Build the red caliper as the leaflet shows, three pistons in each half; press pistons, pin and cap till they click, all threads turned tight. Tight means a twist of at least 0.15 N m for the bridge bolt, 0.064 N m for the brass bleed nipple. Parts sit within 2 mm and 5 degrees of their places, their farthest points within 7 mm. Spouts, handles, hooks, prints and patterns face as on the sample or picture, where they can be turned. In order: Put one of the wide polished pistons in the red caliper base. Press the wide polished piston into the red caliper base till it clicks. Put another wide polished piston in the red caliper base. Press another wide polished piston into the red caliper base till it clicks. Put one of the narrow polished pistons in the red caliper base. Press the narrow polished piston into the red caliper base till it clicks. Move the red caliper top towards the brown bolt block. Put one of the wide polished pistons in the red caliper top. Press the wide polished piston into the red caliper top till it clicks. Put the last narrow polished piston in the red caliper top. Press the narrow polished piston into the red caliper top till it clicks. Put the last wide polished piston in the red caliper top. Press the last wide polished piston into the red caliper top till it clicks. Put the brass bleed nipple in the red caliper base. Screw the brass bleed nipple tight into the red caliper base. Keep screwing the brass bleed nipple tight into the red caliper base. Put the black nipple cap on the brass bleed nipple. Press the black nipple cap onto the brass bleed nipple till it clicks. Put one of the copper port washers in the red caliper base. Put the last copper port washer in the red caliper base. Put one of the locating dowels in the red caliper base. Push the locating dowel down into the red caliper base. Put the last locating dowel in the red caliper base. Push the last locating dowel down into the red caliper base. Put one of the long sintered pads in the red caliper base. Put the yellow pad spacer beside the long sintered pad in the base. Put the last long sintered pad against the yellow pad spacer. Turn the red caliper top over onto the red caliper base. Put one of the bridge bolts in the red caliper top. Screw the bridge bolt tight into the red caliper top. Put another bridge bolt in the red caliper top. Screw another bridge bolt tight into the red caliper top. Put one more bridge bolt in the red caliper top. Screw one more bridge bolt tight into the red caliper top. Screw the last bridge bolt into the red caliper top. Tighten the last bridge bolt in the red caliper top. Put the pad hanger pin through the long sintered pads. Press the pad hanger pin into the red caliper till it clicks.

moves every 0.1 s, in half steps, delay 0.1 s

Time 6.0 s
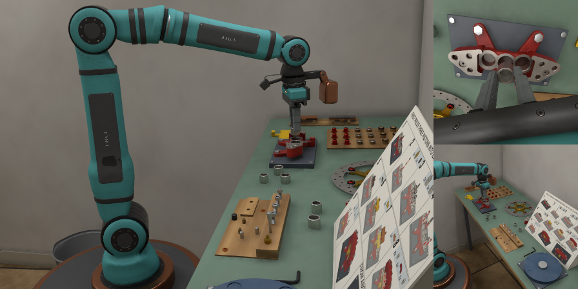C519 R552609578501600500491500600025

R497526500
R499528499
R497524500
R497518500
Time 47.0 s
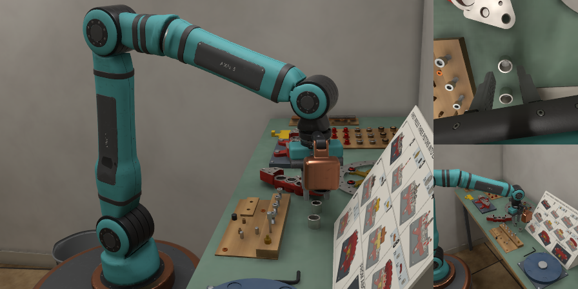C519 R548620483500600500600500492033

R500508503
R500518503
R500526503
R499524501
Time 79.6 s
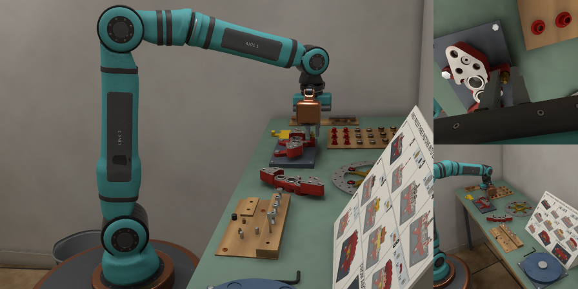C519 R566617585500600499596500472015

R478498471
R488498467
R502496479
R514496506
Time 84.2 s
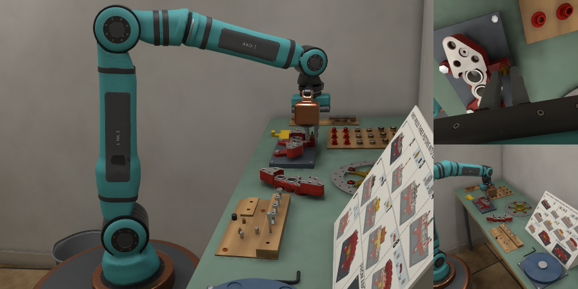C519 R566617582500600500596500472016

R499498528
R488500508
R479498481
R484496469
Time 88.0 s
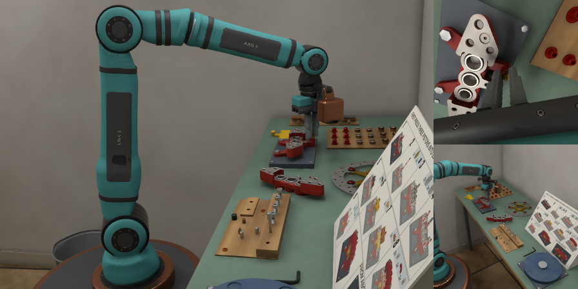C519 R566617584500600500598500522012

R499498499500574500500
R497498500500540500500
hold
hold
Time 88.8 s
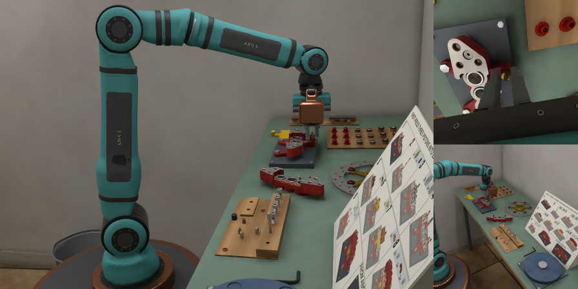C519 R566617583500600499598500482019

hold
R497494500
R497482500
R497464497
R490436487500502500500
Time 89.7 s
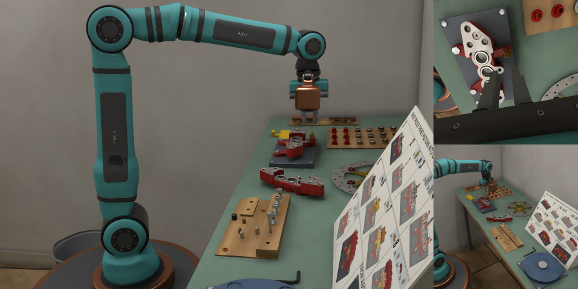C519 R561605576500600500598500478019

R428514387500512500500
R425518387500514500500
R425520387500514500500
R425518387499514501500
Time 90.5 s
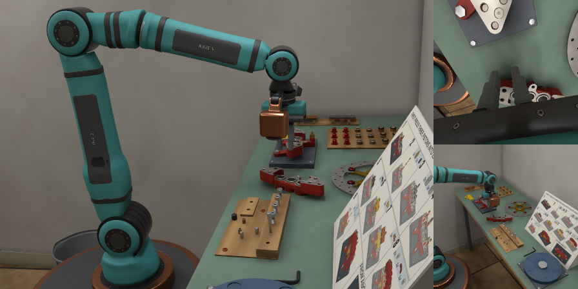C519 R536612537500600500593500464019

R426518385499514501500
R426518385499514501500
R425518387499514501500
R426518388497514500500
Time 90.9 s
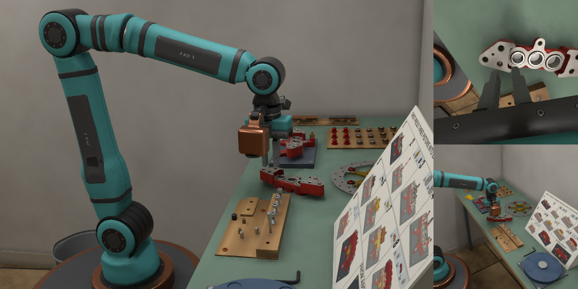C519 R524615518500600501590500456019

R428518387497514500500
R426518385497512500500
R426518385499512501500
R428518389499512501500
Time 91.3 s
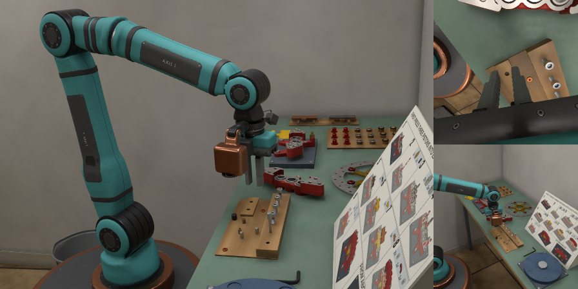C519 R511618499500600500586500449019

R433516395499512501500
R445512414497510500500
R459508437497508500500
R475504465
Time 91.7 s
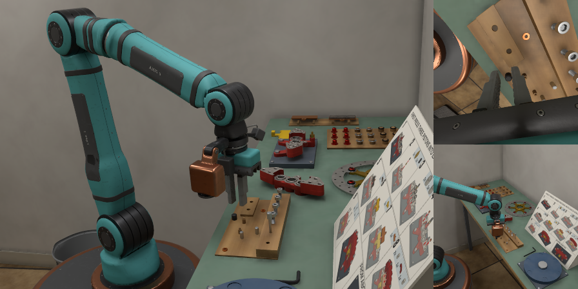C519 R501621483500600500583500444019

R489502486
hold
hold
hold
hold
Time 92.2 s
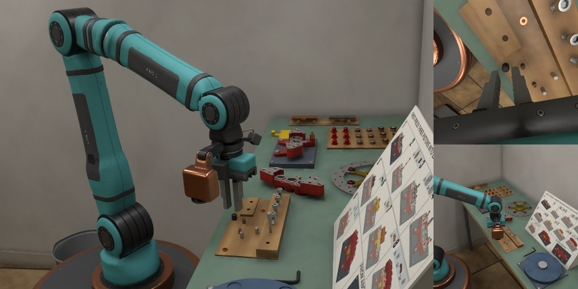C519 R500621481500600500582500443019

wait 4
R500510503
R500522503
R500532503
R499530501
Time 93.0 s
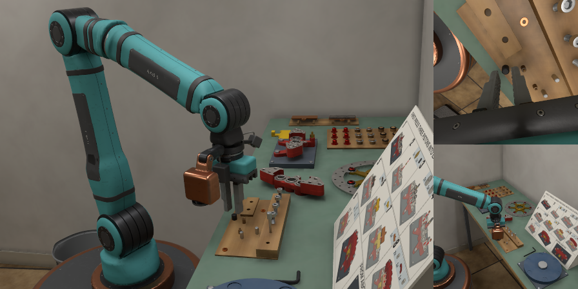C519 R500624482500600500582500443019

R497520503
hold
hold
R499498501
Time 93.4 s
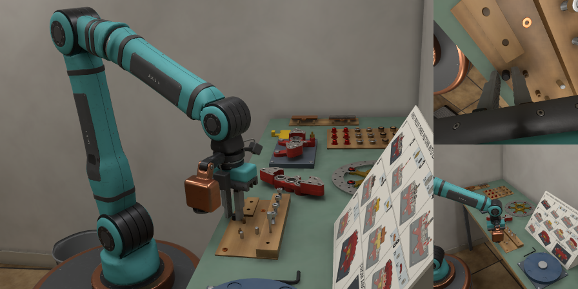C519 R500627482500600500582500443019

R499498501500500500481
hold
hold
hold
R499488501
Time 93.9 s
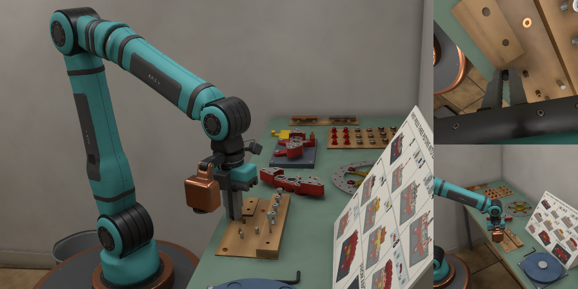C519 R500627482500600500582500443011

R499472501
R508452514500496500500
R525440540500490500500
R544444572500482500500
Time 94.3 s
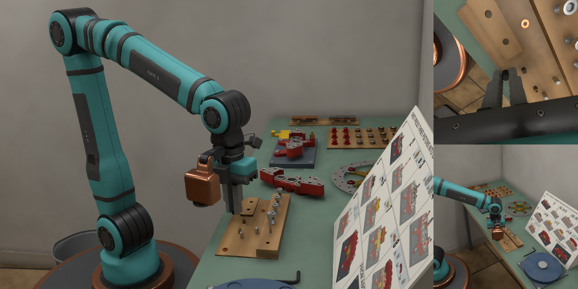C519 R502621484500600500583500445011

R560460598500476500500
R570476613501472499500
R574486620503472500500
R575488625503472500500
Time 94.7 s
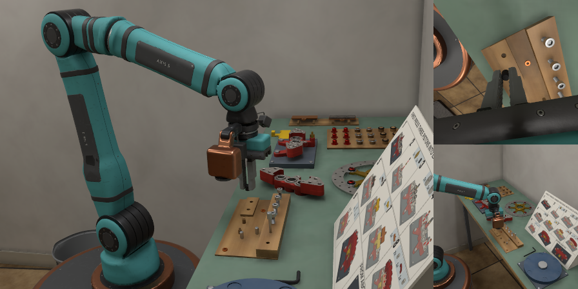C519 R513616501499600499591500458011

R575490625501470499500
R575490625501470499500
R575490622501470499500
R576490623501470499500
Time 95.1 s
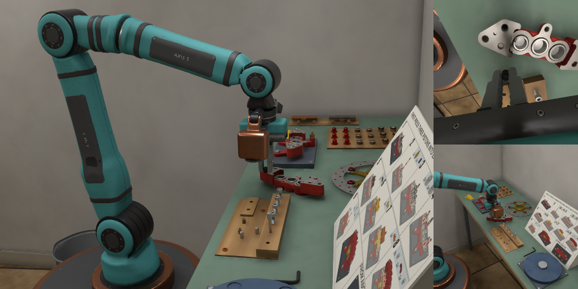C519 R526614522499600499597500474011

R576490623501470499500
R576488623501470499500
R575488622503470500500
R576488623503470500500
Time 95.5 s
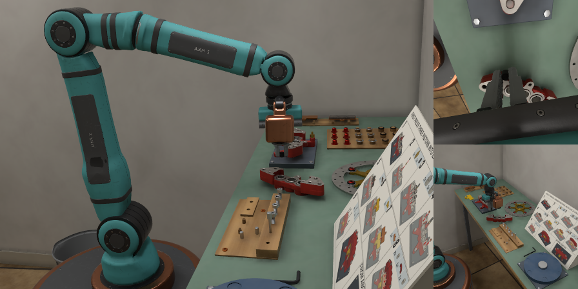C519 R539612542500600499600500492011

R575490622503470500500
R576490623501470499500
R575490622501470499500
R575490622501470499500
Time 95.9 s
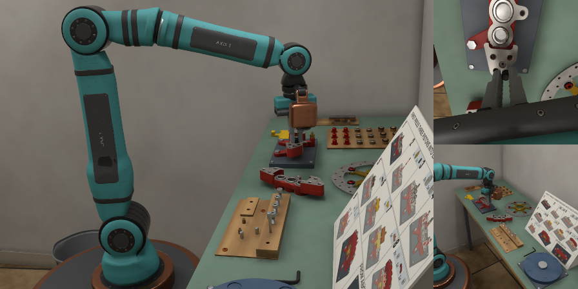C519 R552611563500600499600500509011

R574490618503472500500
R566494603503476500500
R549500577503482500500
R529504547501488499500
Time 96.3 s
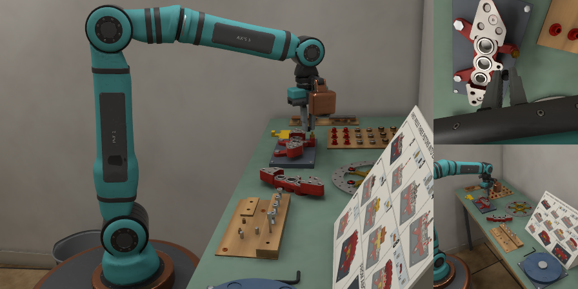C519 R564610581499600499597501524011

R512504521
hold
hold
hold
hold
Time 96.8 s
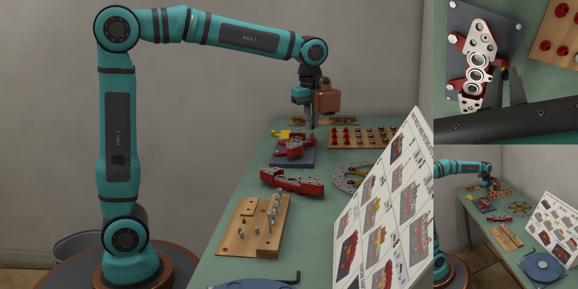C519 R566611584500600500596500527011

hold
R497498497
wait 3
R499502499
R499506499
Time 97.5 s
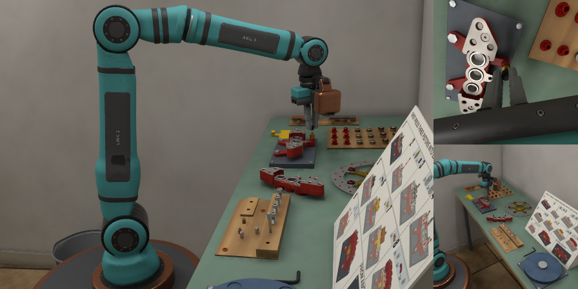C519 R566611584500600500596500527011

R499512499
R499514499
R499518499
R497516497
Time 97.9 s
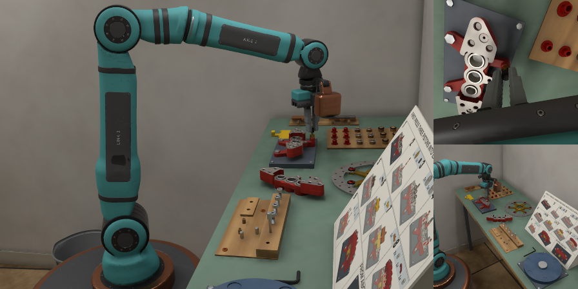C519 R566613584500600500596500527011

R497512497
hold
R499506499
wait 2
R499502499
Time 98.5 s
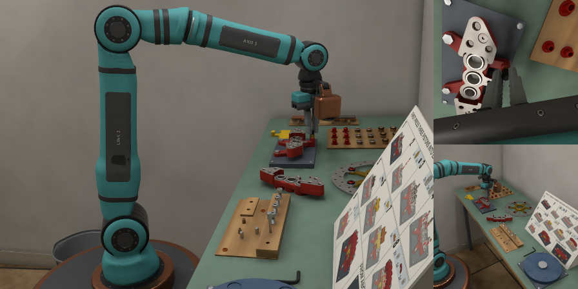C519 R566614583500600500596500527011

R499500499500500500510
R499498499500500500508
hold
hold
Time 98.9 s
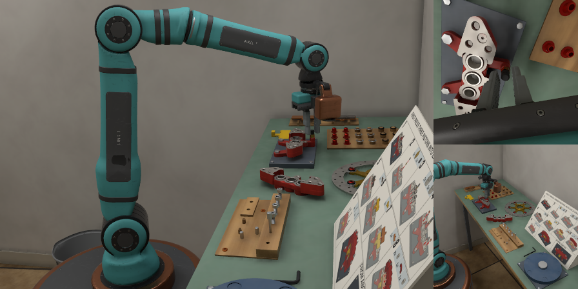C519 R566614583500600500596500527019

R497496500
R497490500
R497484500
R499478499
R499478499
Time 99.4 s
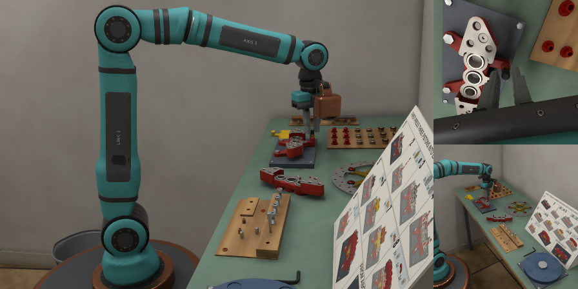C519 R566613583500600500596500527019

R499482499
R497490500500500500481
hold
hold
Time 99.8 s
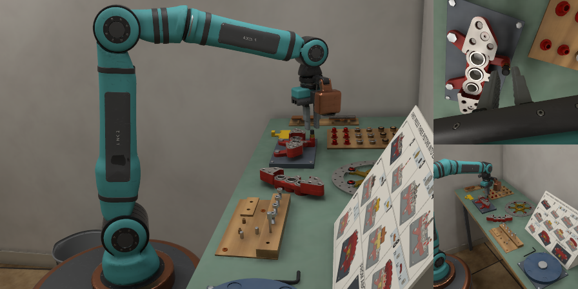C519 R566611583500600500596500527000

R499504499
R499510499
R499518499
R499520499
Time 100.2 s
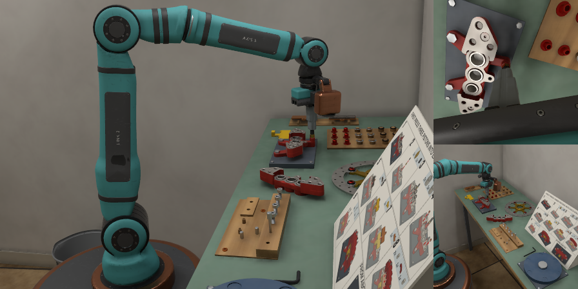C519 R566612583500600500596500527000

R499526499
R499532499
hold
hold
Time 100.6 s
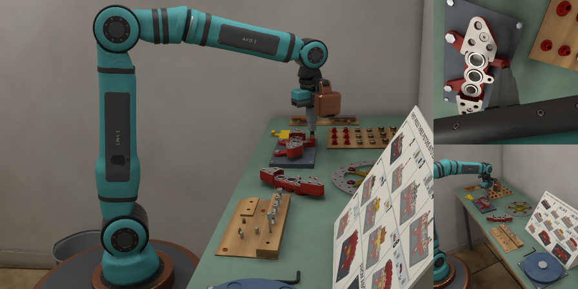C519 R566612583501600500596499527000

hold
R497514500
R497496497
R492462488500496500500
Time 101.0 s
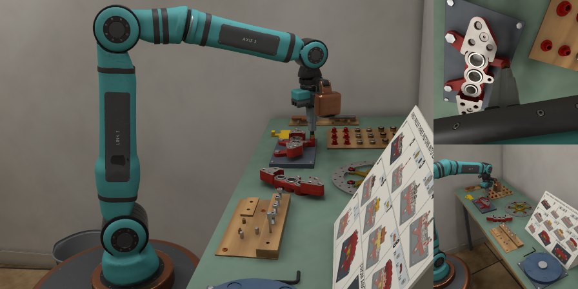C519 R566612583500600500596500527000

R484434471500492500500
R466438438500482500500
R450470407500472500519
R442504387500464500500
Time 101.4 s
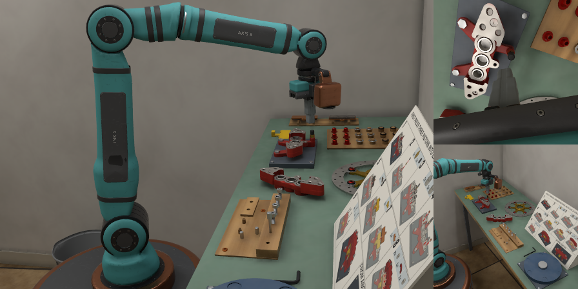C519 R562604575500600500594500535001

R438514380500462500500
R436518378500462500500
R436518378499462499500
R436518378499460499500
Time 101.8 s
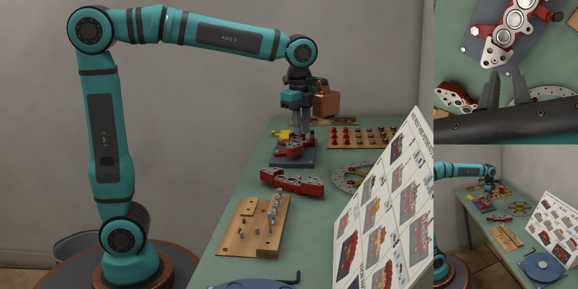C519 R551607555500600501583500555019

R436518378497460500500
R438518377499462501500
R438518377497462500500
R438520377499462499500
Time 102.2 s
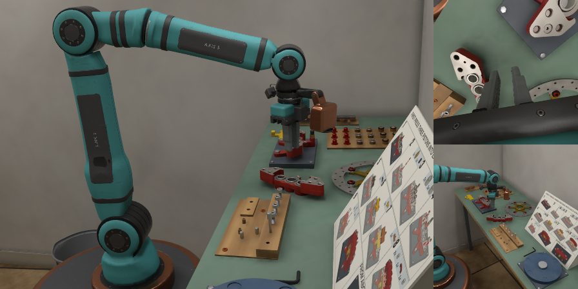C519 R541611534500600501569500573019

R436518378499462499500
R436520378499462501500
R438518377499462501500
R438518377497460500500
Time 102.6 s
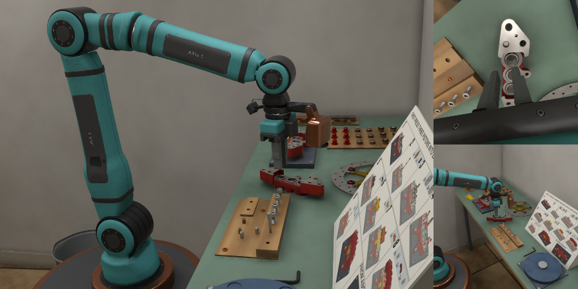C519 R530614513500600501551499586019

R439518378497462500500
R439524384497462500500
R444530395499466501500
R462538428
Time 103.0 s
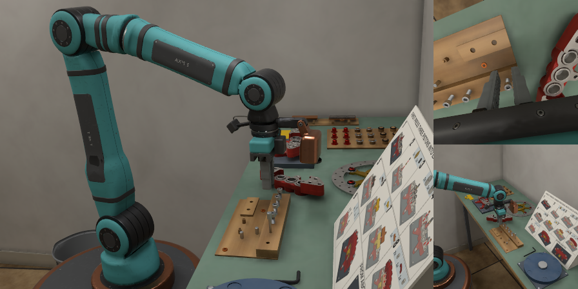C519 R520618494500600501530499595019

R480540461499488501500
R495530489
hold
R499502501
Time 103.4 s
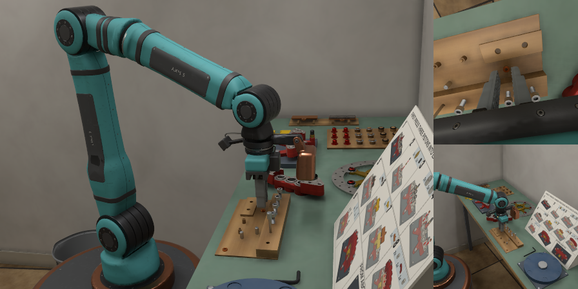C519 R517624489500600501525500597019

hold
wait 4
R498498504
hold
hold
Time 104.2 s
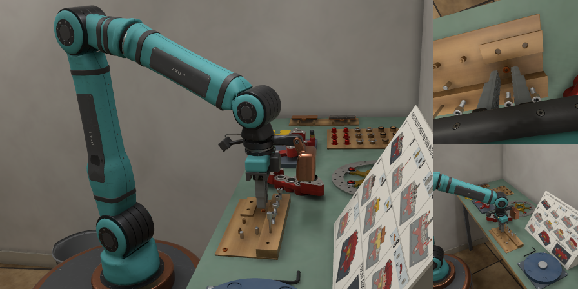C519 R517624489500600500525500597019

hold
hold
R500506500
R500514500499500499500
R500520500
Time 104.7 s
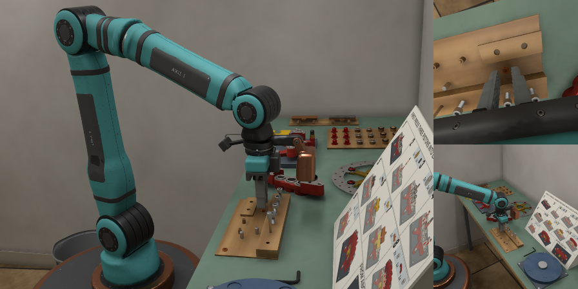C519 R517625489500600500525500597019

R499520501
hold
hold
R499500501
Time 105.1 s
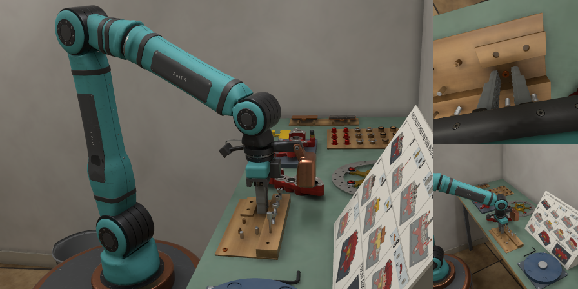C519 R518628489500600500525500597019

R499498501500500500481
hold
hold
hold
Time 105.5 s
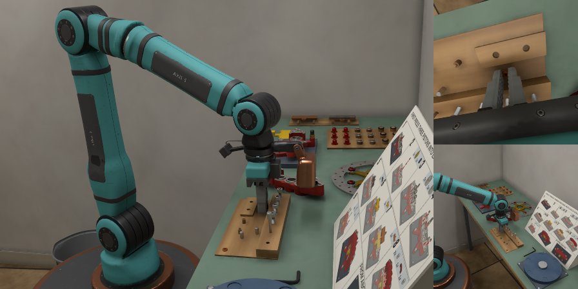C519 R518628489500600500525500597009

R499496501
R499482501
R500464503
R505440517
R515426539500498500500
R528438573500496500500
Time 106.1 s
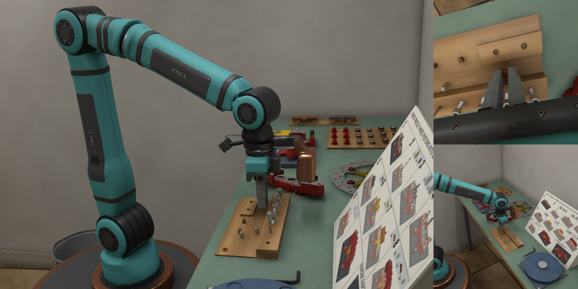C519 R518622490500600500525500597010

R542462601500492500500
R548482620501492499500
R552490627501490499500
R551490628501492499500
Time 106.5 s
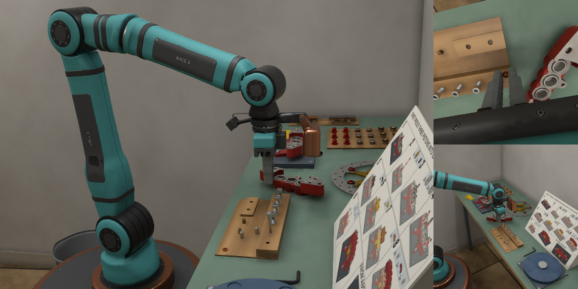C519 R525615507500600499521501598009

R552492630501492499500
R554492629503492500500
R554492629503490500500
R552490627503490500500
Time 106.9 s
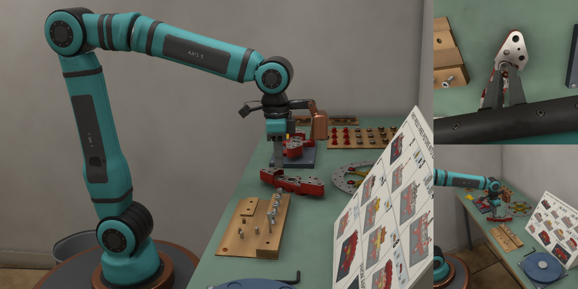C519 R535614528500600499516501599009

R552490627501492499500
R551492626501492499500
R550494619501492499500
R537498594
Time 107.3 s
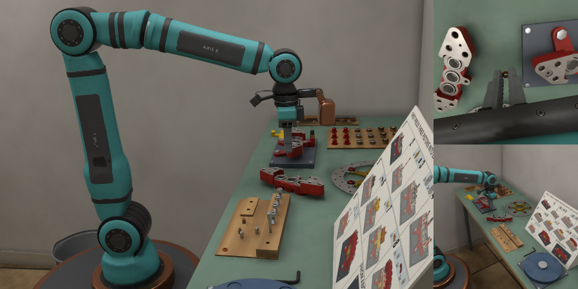C519 R544613549500600499511501599009

R525504564503496500500
R512504533
R505502514
hold
